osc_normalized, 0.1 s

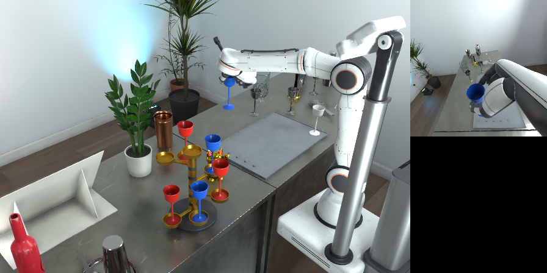R 672 -1 407, 69 -9 -71, -12 -99 1, 30, tips 20 31 176, 21 100 178, 9 64 89, -15 61 79, -31 60 72. Base. Camera -532 1072 1115, 67 -52 -53, -61 -79 0

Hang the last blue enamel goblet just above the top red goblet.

[-0.044, 0.153, 0.062, -0.004, 0.004, 0.037, 0.79, 0.000, 0.000, 0.000, 0.000, 0.000, 0.000, 0.000, 0.000, 0.000, 0.000, 0.000, 0.000, 0.000, 0.000, 0.000, 0.000, 0.000, 0.000]
